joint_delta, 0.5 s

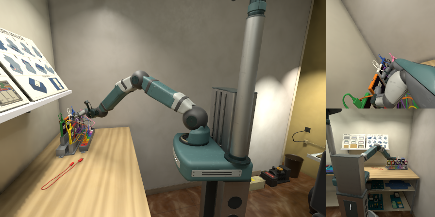R joints 30 55 76 -26 78, 788 -378 216, 93 14 -33, 15 -99 0, 15, tips 17 26 106, 17 68 107, 7 44 75. Torso joints 650. Base. Camera 251 696 501, -6 -98 -20, -100 6 3

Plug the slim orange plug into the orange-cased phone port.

R484546448506501493t501506498i501494498m500500498 B500500500
